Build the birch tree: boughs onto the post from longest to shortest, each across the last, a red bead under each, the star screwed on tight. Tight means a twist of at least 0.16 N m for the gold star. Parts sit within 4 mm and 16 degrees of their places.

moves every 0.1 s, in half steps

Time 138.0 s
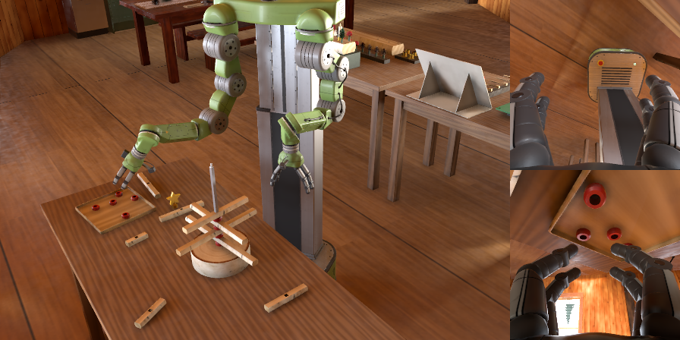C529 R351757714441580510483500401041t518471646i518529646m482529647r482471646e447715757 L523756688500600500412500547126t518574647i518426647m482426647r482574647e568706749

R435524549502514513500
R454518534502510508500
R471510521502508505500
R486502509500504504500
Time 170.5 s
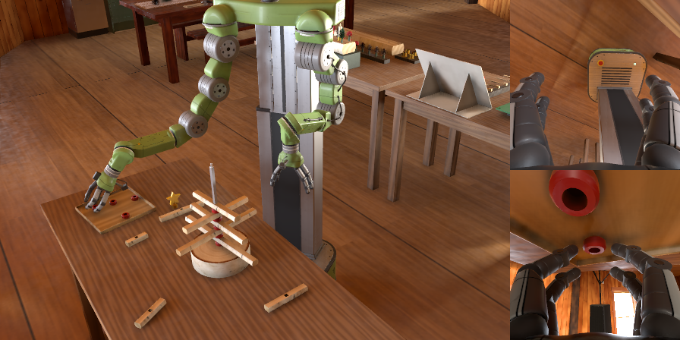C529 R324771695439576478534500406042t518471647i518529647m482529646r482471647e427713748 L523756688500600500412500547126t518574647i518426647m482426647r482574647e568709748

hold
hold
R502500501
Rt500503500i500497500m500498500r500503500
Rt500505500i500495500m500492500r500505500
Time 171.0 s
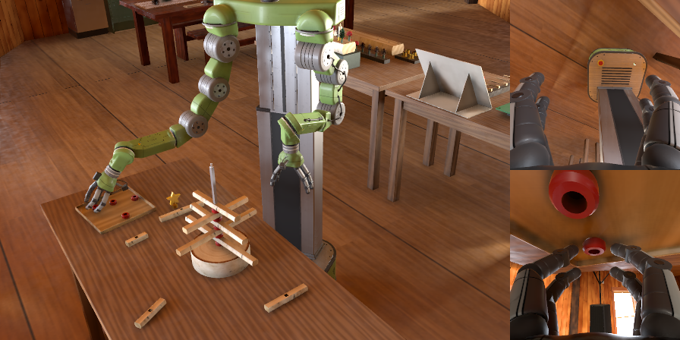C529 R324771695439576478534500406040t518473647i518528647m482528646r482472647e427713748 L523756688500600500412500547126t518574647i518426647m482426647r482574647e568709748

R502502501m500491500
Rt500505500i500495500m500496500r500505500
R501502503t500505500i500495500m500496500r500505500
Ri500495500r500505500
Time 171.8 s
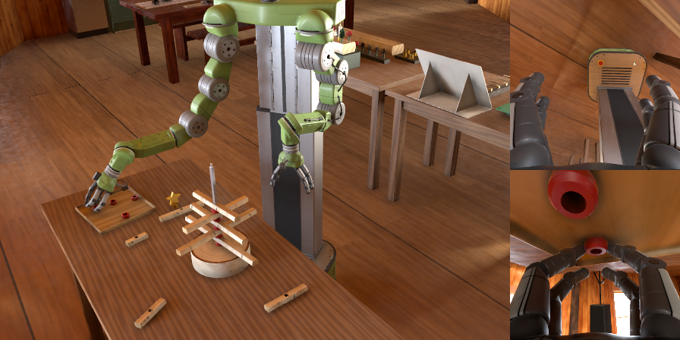C529 R324771695440577478534500406025t518481646i518522646m482514644r482486644e427713748 L523756688500600500412500547126t518574647i518426647m482426647r482574647e568709748

R504476502t500509497i500485495m500490496r500511496
R514452491t500507498i500490497m500499500r500502500
R528436481t500503499i500496499m500508503r500492503
R549426467500502500500
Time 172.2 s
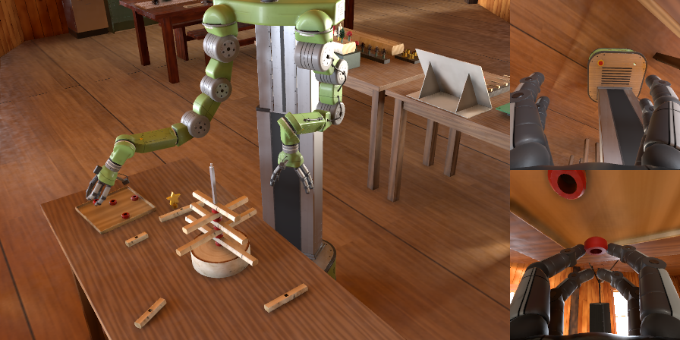C529 R327761692439576478534500406025t518481646i518522646m482512644r482489644e430714749 L522756688500600500412500547126t518574647i518426647m482426647r482574647e568709748

R567426456t500503499
R577426450500502500500r500497501
R578426449
R576426448500502500500r500500501
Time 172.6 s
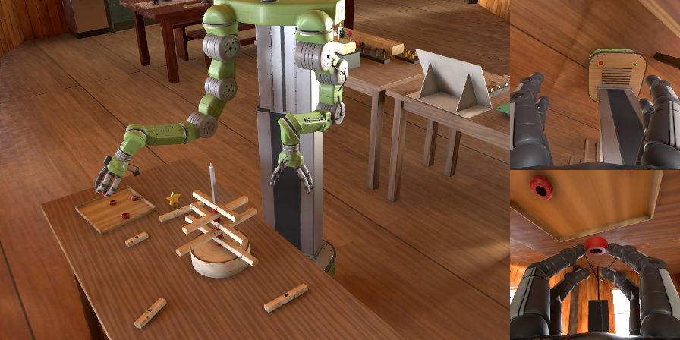C529 R343747682439576479533500405025t518481646i518523646m482515645r482485645e436714747 L523756688500600500412500547126t518574647i518426647m482426647r482574647e568709748

R576426448t500504499i500494499m500499500r500501500
R578426449
R578426449500502500500
R578426449t500503499m500501500
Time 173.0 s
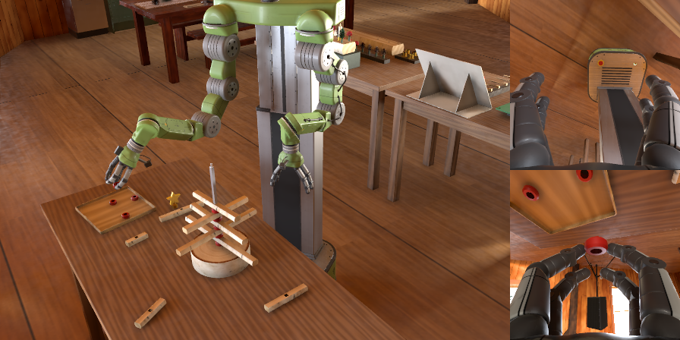C529 R358732672438576479531500405025t518481646i518523647m482514645r482485645e440712743 L523756688500600500412500547126t518574647i518426647m482426647r482574647e568709748

R578424449t500502500i500496499m500502501r500499501
R578426449501502498500m500503501r500498501
R578426449t500502500i500497499r500497501
R578426449t500502499i500498499
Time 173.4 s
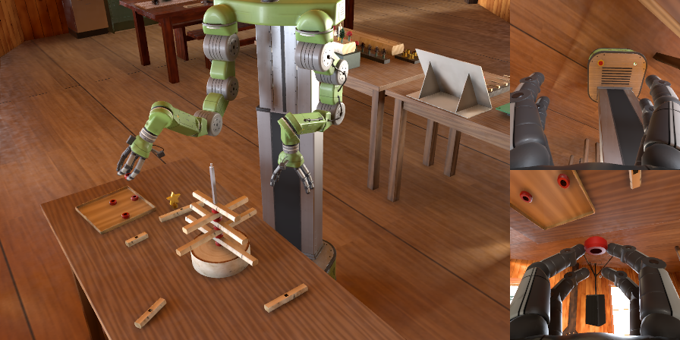C529 R374717661439576480531500405026t518481647i518523647m482517646r482483646e443707735 L523756688500600500412500547126t518574647i518426647m482426647r482574647e568709748

R578426449t500501499m500502500r500498500
R578426449500502500500
R578426449t500502500e522448451 Le500502500
R578428449t500505499i500494499m500496499r500504499e513466471 Le500492500
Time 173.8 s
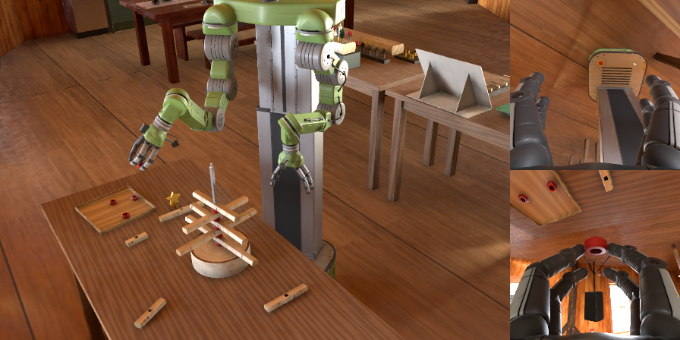C529 R390702650438576481530500405026t518480647i518523646m482518646r482482646e447699725 L523756688500600500412500547126t518574647i518426647m482426647r482574647e568709748

R577430450i500493499m500495499
R579430450501502498500i500494499m500497500
R580434448m500499500r500501500
R584440445500502500500
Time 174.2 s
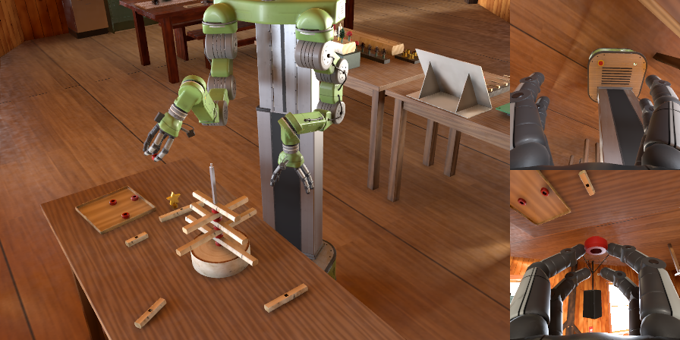C529 R406689639438577482529500404025t518481647i518522647m482515645r482486645e453688714 L523756687500600500412500547126t518574647i518426647m482426647r482574647e568708748

R584444445t500503499i500496499m500501500r500498500
R588450445t500502499i500497499m500502500
R589456444498502499500m500503501r500497501
R590464442i500498500
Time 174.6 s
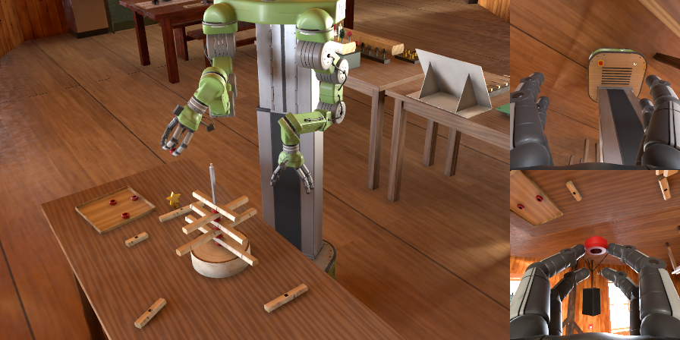C529 R425679627438576483527500404026t518481646i518523647m482517646r482483646e462676703 L523756688500600500412500547126t518574647i518426647m482426647r482574647e568708748

R593470441t500501500
R594480439i500497499
R593486441498500499500i500497499
R584492445m500501500r500499500
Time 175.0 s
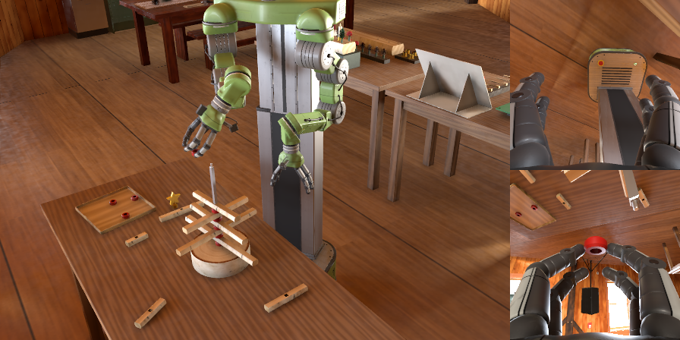C529 R444675614438576484526501403026t518480647i518523647m482517646r482483646e472663694 L523756687500600500412500547126t518574647i518426647m482426647r482574647e568708748

R572498455498500499500i500499499
R550502470
R530502482i500499500m500501500r500499500
R511500492t500502499i500498500
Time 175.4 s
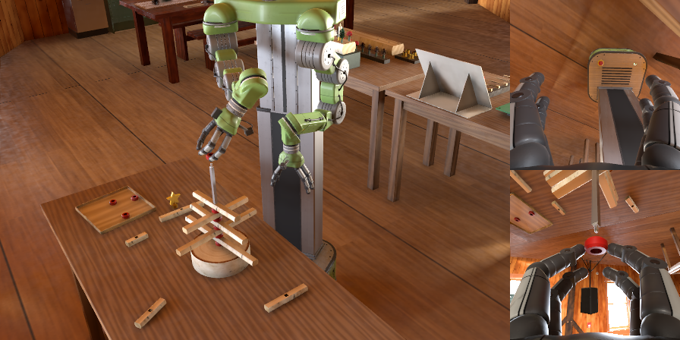C529 R454676608437576484526501403027t518481647i518524647m482518646r482482646e478654690 L523756687500600500412500547126t518574647i518426647m482426647r482574647e568708748

Rt500503499i500496500m500499500r500501500
R498500504
Ri500495499m500497499r500503499
Rm500498499r500502499
Ri500497499m500499500r500501500
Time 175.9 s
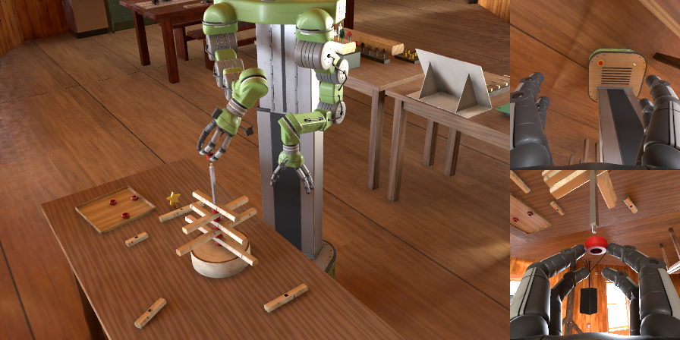C529 R454676608438577483526500403026t518481647i518523647m482516646r482484646e478654690 L523756687500600500412500547126t518574647i518426647m482426647r482574647e568708748

R497500505m500501500r500499500
R496500507t500501500m500502501
Rr500498501
Ri500498500
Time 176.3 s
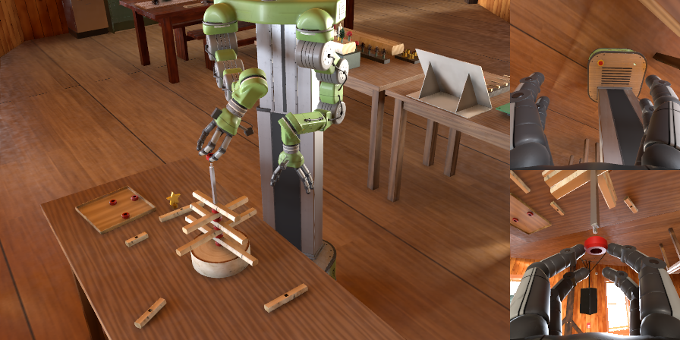C529 R453676608438577483526500404026t518480647i518523647m482518646r482483646e478655690 L523756687500600500412500547126t518574647i518426647m482426647r482574647e568708748

hold
Rm500501500
R498502504i500498499
R494510503
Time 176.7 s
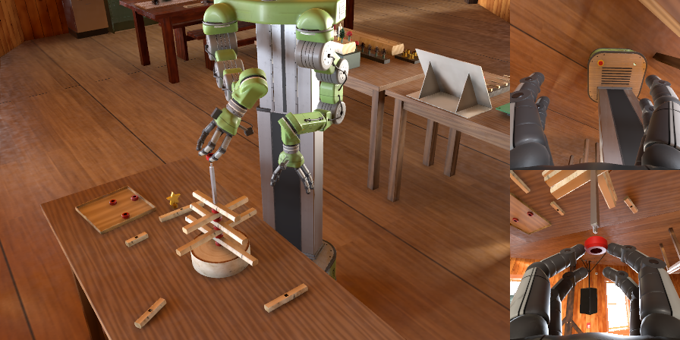C529 R453676608438577483526500404027t518481647i518523647m482519646r482481647e478655690 L523756687500600500412500547126t518574647i518426647m482426647r482574647e568708748

R494520503
R495524504
R498526504
R499526502
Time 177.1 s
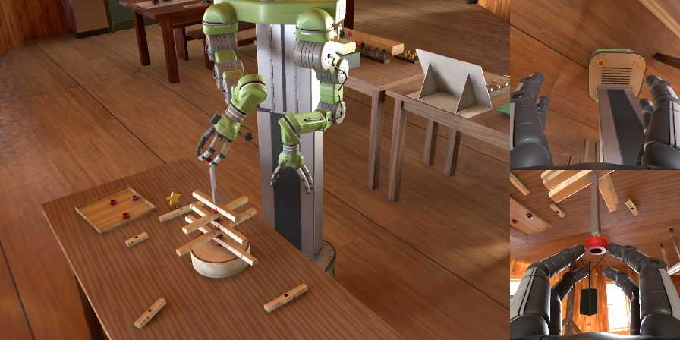C529 R452681608438577483526500403027t518481647i518523647m482519646r482481647e477658690 L523756687500600500412500547126t518574647i518426647m482426647r482574647e568708748

R500530504
R500536504
R498550504
R498570504
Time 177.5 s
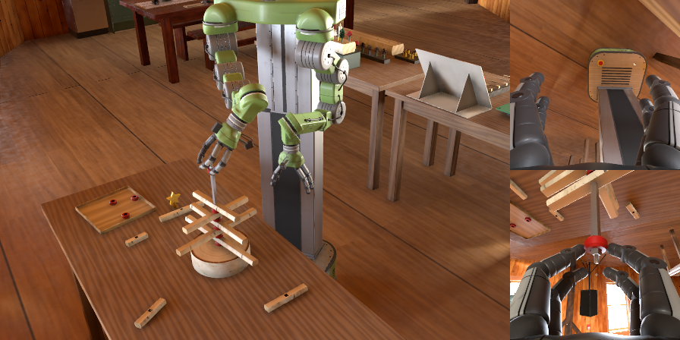C529 R453689608438577483526500403026t518481647i518523647m482519646r482481647e477663691 L523756687500600500412500547126t518574647i518426647m482426647r482574647e568708748

R498588504
R501596503
R500588504
R500572504
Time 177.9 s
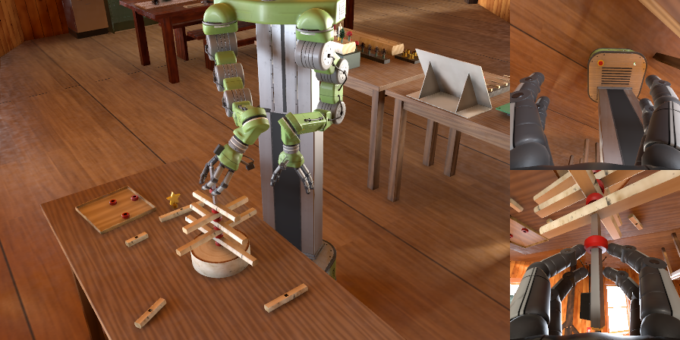C529 R453708608438576484526500403026t518481647i518523647m482519646r482481647e477672693 L523756687500600500412500547126t518574647i518426647m482426647r482574647e568708748

R500550504
R500534504
R498518504
R499506502
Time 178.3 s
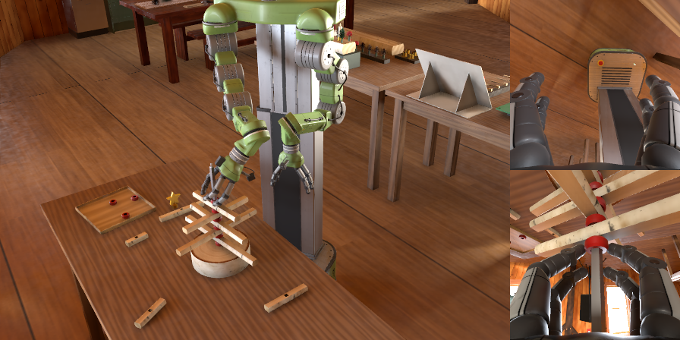C529 R453716608438576483526500403026t518481647i518523647m482519646r482481647e477674694 L523756687500600500412500547126t518574647i518426647m482426647r482574647e568708748

hold
hold
Ri500499500
Rt501500500
R498500504t500499500i500501500r500499500
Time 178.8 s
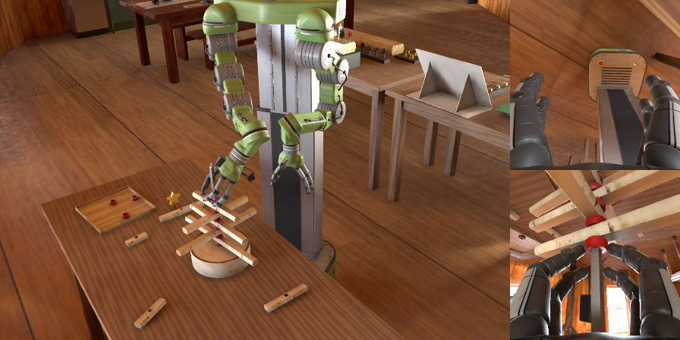C529 R453716608438577483526500404026t518481647i518523647m482519646r482481647e477674694 L523756687500600500412500547126t518574647i518426647m482426647r482574647e568708748

Rt500498500i500502500m500502500r500498500
Rt500498500i500503500m500503500r500497500
Rt500496500i500503500m500504500r500497500
Rt500492500i500506500m500506500r500493500
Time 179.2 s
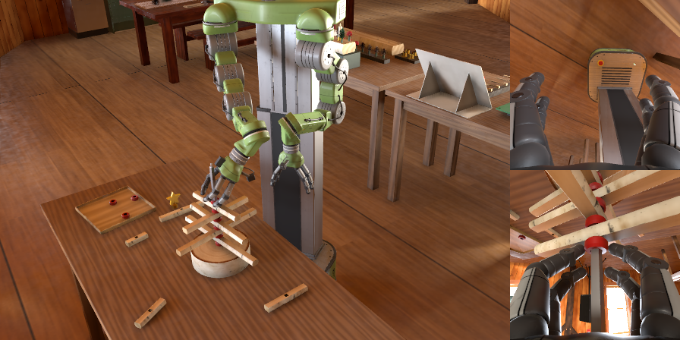C529 R453716608438577483526500404030t518480646i518526647m482521646r482479647e477674694 L523756687500600500412500547126t518574647i518426647m482426647r482574647e568708748

Rt500490500i500504500m500506500
Rt501491500i500501500r500495500
hold
R501498503i500498500
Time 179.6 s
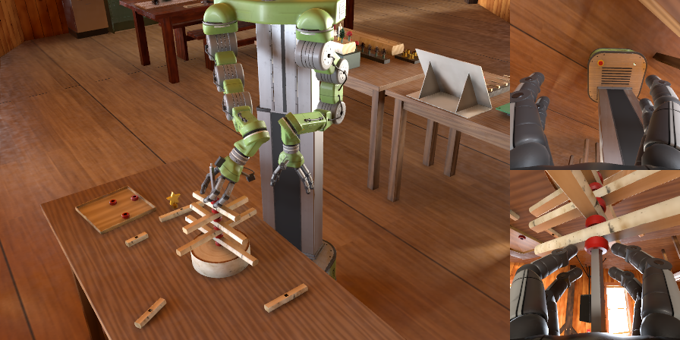C529 R452716608438577483526500404043t519470646i518529647m482527646r482473647e477675694 L523756687500600500412500547126t518574647i518426647m482426647r482574647e568708748

R509494505t500501500
R520488509t500503500
R540480515
R556474523
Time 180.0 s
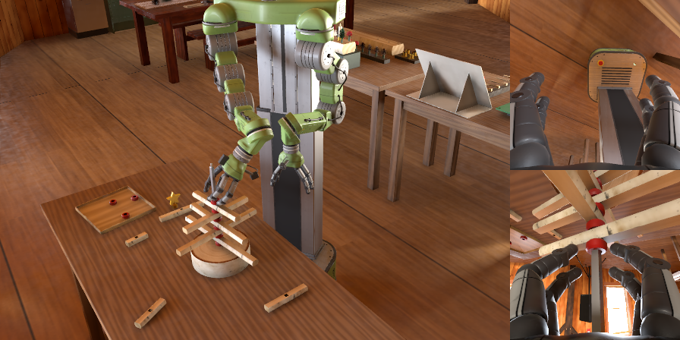C529 R457715609438577483526500404040t519471646i518527647m482527646r482473647e479675695 L523756687500600500412500547126t518574647i518426647m482426647r482574647e568708748

R564474541502498496500
R559484559502498492500
R536512581505494487500
R509538593507492483500
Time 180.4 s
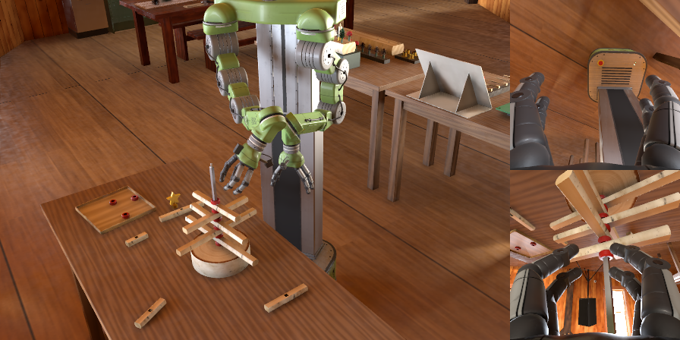C529 R469712620443580482529499404039t519472646i518527647m482527646r482473647e482683702 L523756687500600500412500547126t518574647i518426647m482426647r482574647e568708748

R488552598509492480500
R477554594509492480500
R469558592510492481500
R462560591510492481500
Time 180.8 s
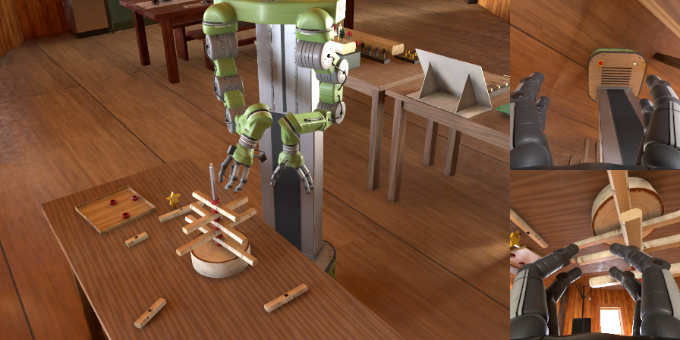C529 R466724639456588482536499407039t519472646i518527647m482527646r482473647e475699718 L523756688500600500412500547126t518574647i518426647m482426647r482574647e568708748

R455558587510492481500
R450558584510492481500
R447558583510492481500
R443560581510492481500
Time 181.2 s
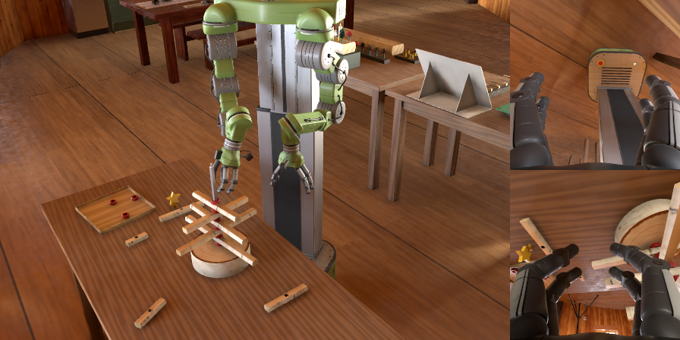C529 R457736656470594486542499409039t519472646i518527647m482527646r482473647e466710734 L523756687500600500412500547126t518574647i518426647m482426647r482574647e568708748

R440558577510492481500
R439558576511492483500
R439558576511492483500
R440556574511492483500
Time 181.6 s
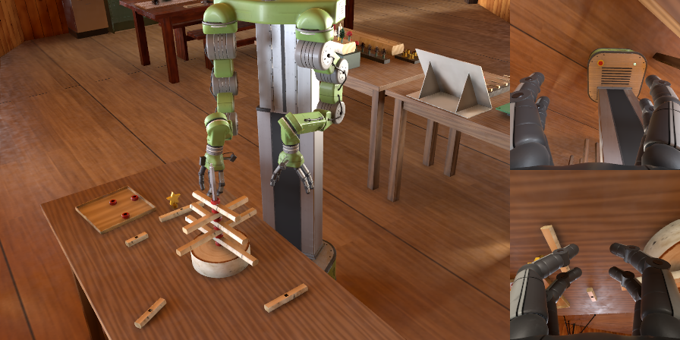C529 R445748672483598491548500412039t519472646i518527647m482527646r482473647e460716749 L523756688500600500412500547126t518574647i518426647m482426647r482574647e568708748

R441556573511492483500
R442554571511492483500
R447550565510492485500
R455542553508494489500
